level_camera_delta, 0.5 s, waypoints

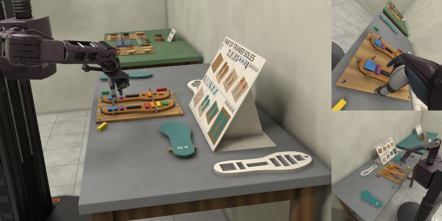R -195 411 1307, 6 100 -1, 18 0 98, 44, tips 12 1 105, 13 78 106, 5 37 63, -9 34 55, -18 32 50. Base. Camera 502, -2 34 94, 100 5 0

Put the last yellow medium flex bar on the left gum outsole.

R452519408501516507501t500499500i500501500m500500500l500500500 B500500500
